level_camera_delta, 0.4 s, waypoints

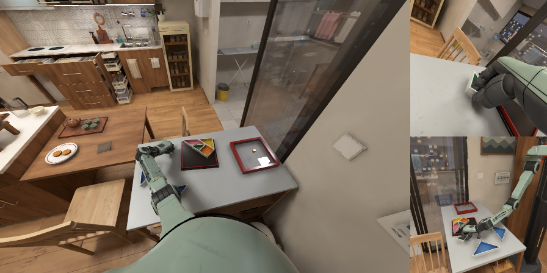R -270 817 627, 16 96 24, 51 -29 81, 0, tips 19 48 148, 31 65 150, 8 66 150, -13 49 72. Base. Camera 848, 0 72 69, 100 0 0

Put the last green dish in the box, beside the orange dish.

R503462499t503520492i497489496m499490495r500502496 B500500500
